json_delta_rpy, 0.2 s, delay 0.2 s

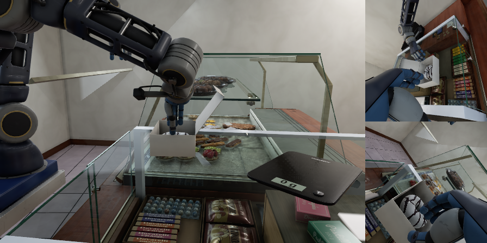R 693 87 326, -4 22 -97, -19 96 23, 32, tips 12 17 104, 18 61 105, 3 62 106, -10 62 102. L 444 385 496, 0 0 -100, -64 77 0, 81, tips 12 18 99, 18 -97 100, 3 -97 101, -11 -98 98. Camera 799 -561 492, -12 97 -23, 99 12 0

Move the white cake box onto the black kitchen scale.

{"right": {"position": {"x": -0.3, "y": 1.7, "z": -16.0}}}
